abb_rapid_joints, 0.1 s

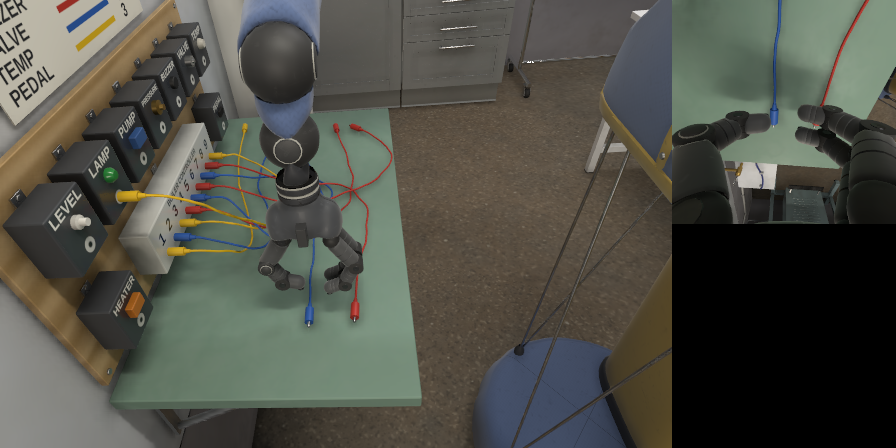R joints 103 13 -122 110 -52 2 1, 640 68 856, -1 10 -99, -100 -6 0, 30, tips 0 -27 159, 15 25 160, -15 25 160. Torso joints 731. Base. Camera 534 523 1410, 10 -73 -67, -99 -4 -9
MoveAbsJ [102.5,13.1,-122.4,110.2,-52.5,1.8,0.7], vmax, fine, tool0;
g_MoveTo 29.8;
Set_thumb [0.0,-27.2,158.6];
Set_index [15.2,25.1,160.3];
Set_middle [-15.2,25.2,160.1];
Set_torso [730.7];
Set_base [0.0,0.0,0.0];

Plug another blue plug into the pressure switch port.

MoveAbsJ [101.8,12.9,-123.1,108.2,-51.8,1.6,-1.1], vmax, fine, tool0;
g_MoveTo 30.3;
Set_thumb [0.0,-27.5,158.6];
Set_index [15.2,25.3,160.2];
Set_middle [-15.2,25.3,160.0];
Set_base [0.1,0.0,0.0];
